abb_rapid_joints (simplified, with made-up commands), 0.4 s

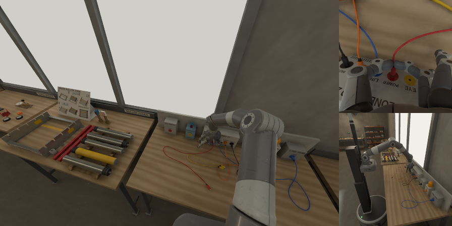R joints 15 58 25 83 -60 53 -74, 710 -29 51, 7 -17 -98, -3 98 -18, 0, tips 0 -18 158, 30 107 170, 0 6 160, -30 107 170. Torso joints 869. Base. Camera 24 175 898, 75 17 -64, 22 -98 0
MoveAbsJ [14.6,58.3,24.7,83.4,-59.5,53.2,-73.7], v10, fine, tool0;
g_MoveTo 0.2;
Set_thumb [0.0,-17.6,157.8];
Set_index [30.3,106.7,170.3];
Set_middle [0.0,5.9,160.3];
Set_ring [-30.3,106.6,170.4];
Set_torso [868.7];
Set_base [0.0,0.0,0.0];

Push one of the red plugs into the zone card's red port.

MoveAbsJ [14.2,58.8,24.7,82.1,-59.4,54.1,-74.5], v20, fine, tool0;
g_MoveTo 0.0;
Set_thumb [0.0,-13.0,155.4];
Set_index [30.3,106.6,170.4];
Set_middle [0.0,1.0,157.4];
Set_ring [-30.3,106.4,170.5];
Set_base [-0.1,0.0,0.0];
